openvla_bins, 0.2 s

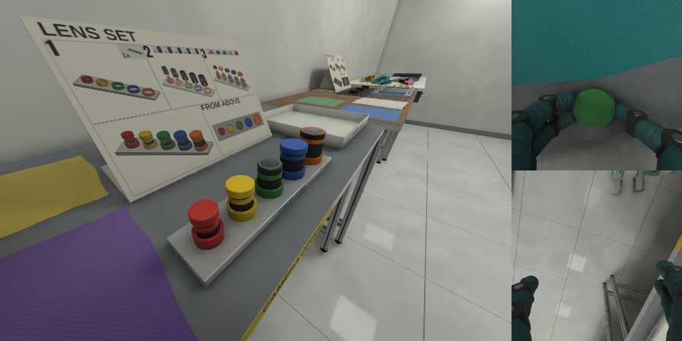R 382 -90 59, 0 84 53, -94 -18 29, 126, tips 0 -75 146, 12 74 147, -12 74 147. L -743 89 224, 1 84 54, -85 29 -44, 42, tips 0 28 145, 12 -31 146, -12 -30 146. Base. Head 20 32. Camera 210, 0 -85 -53

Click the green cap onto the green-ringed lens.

128 128 128 128 128 128 255 128 128 128 128 128 128 128 128 128 127 125 127 128 128 128 53 128 127 128 128 129 128 128 129 128 128 128 128 128 128
